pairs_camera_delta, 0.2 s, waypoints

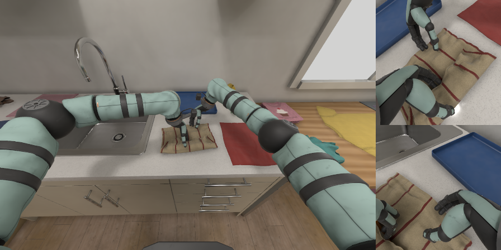R 31 0 623, -24 97 9, -39 -19 90, 42, tips 12 12 105, 18 67 105, 3 67 105. L -10 73 539, 22 96 19, -5 20 -98, 49, tips 12 -9 105, 18 -71 105, 3 -70 105. Base. Head 0 35. Camera 1363, 0 -73 -68

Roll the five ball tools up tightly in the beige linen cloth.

R: position x=+0 y=+1 z=+1 rotation rx=-0.2 ry=+0.1 rz=+0.0 grip=+2 thumb thumb_x=+0 thumb_y=+0 thumb_z=+0 index index_x=+0 index_y=+0 index_z=+0 middle middle_x=+0 middle_y=+5 middle_z=+1 | L: position x=+1 y=+2 z=-2 rotation rx=-0.1 ry=+0.0 rz=+0.0 grip=-1 thumb thumb_x=+0 thumb_y=+0 thumb_z=+0 index index_x=-1 index_y=+0 index_z=+0 middle middle_x=+0 middle_y=+0 middle_z=+0 | base forward=+0 left=+0 turn_left=+0.0
